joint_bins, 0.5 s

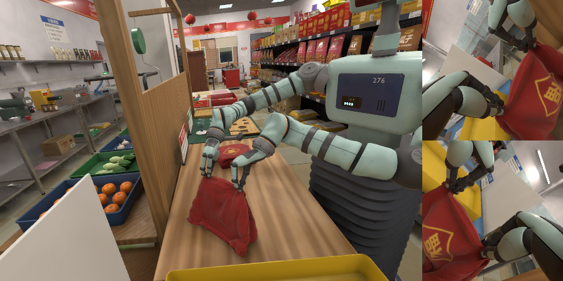R joints 56 46 -44 86 72 -51 16, 628 -138 996, 29 10 -95, 72 63 29, 0, tips 12 30 105, 17 42 105, 3 42 105. L joints 65 14 -53 83 39 -102 91, 587 -27 996, 29 11 -95, -96 8 -28, 0, tips 13 -32 106, 19 -42 106, 2 -39 106. Torso joints 297. Base. Camera 840 373 1333, -39 -84 -37, -89 45 -10

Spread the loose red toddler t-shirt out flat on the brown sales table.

112 136 130 148 116 132 137 0 128 128 128 128 128 128 128 128 128 116 123 124 140 121 117 139 0 128 128 128 128 128 128 128 128 128 128 128 128 128
